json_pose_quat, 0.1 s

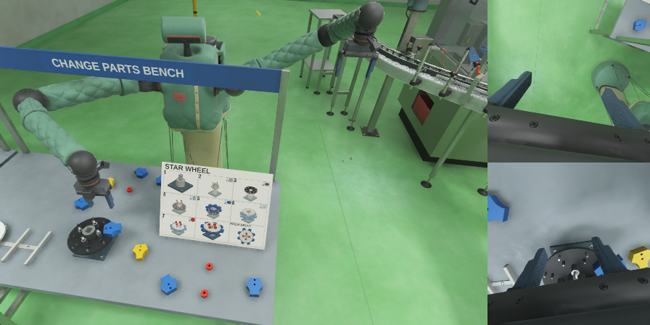R 820 -210 119, 0 0 -100, 1 100 0, 70. L 418 737 515, 0 0 -100, 0 -100 0, 110. Base. Camera 1503 353 970, -75 -2 -66, -5 100 3
{"right": {"position": [0.820, -0.210, 0.119], "rotation": [0.002, 0.005, 1.000, 0.000], "gripper": 0.070}, "left": {"position": [0.418, 0.737, 0.515], "rotation": [0.001, 1.000, 0.000, 0.000], "gripper": 0.110}, "base": [0.000, 0.000, 0.000]}

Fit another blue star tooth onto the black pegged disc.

{"right": {"position": [0.790, -0.248, 0.104], "rotation": [0.002, 0.105, 0.995, -0.001]}, "left": {"position": [0.418, 0.739, 0.514], "rotation": [0.001, 1.000, 0.000, -0.001]}}
